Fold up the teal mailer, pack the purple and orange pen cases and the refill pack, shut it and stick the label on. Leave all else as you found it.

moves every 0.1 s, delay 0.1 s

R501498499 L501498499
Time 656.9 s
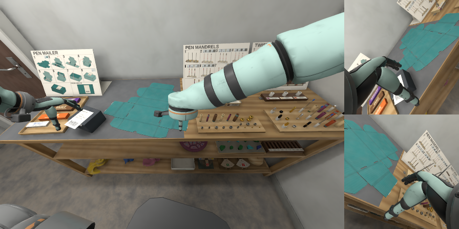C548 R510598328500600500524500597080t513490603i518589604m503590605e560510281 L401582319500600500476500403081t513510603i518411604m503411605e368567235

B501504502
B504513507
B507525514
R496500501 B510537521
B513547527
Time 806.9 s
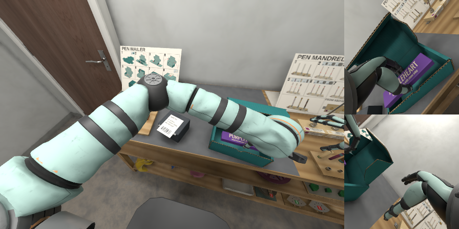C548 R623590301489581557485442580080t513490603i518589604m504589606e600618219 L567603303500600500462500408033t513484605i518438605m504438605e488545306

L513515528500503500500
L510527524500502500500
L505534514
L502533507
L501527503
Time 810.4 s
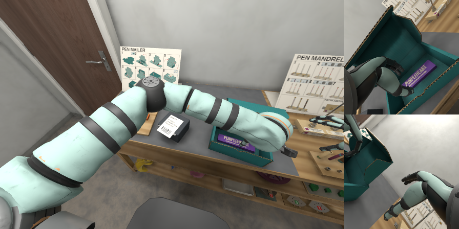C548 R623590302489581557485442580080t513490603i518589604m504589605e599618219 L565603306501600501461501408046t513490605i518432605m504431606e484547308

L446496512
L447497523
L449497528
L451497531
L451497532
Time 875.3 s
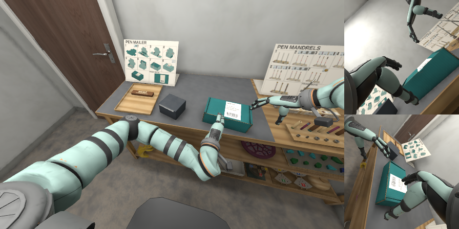C548 R592590324497599510437491577080t512490603i518589604m503589606e630568236 L546605323532565569473576441081t512509603i518412604m504411605e457586309

R518493478500504504500 L478483496496502502500
R514494483500503503500 L482486497497502502500
R507496491 L490491498
L496496499
R499499499
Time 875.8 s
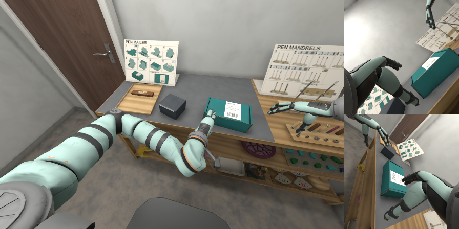C548 R601587314492599512442486580080t512490603i518589604m503589606e633564223 L536598321533571563468571437081t512510603i518412605m504411605e447581313

L499499500
hold
hold
hold
hold
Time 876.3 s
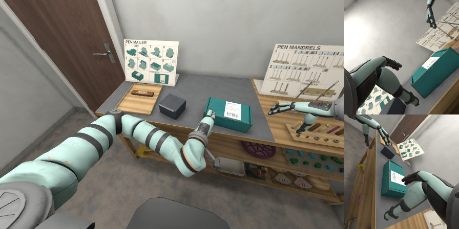C548 R601587314492599511442486580080t512490603i518589604m503589606e633564222 L536598321532571563468571437081t512510603i518412605m504411605e447582313

hold
hold
hold
hold
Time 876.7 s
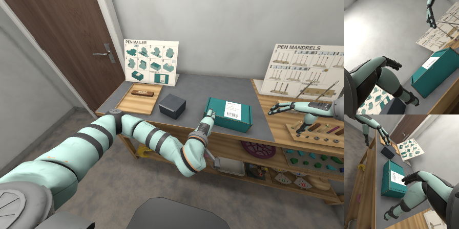C548 R601587314492599511442486580080t512490603i518589604m503589606e633564222 L536598321532571563468571437081t512510603i518412605m504411605e447582313

hold
hold
hold
hold
hold
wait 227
done
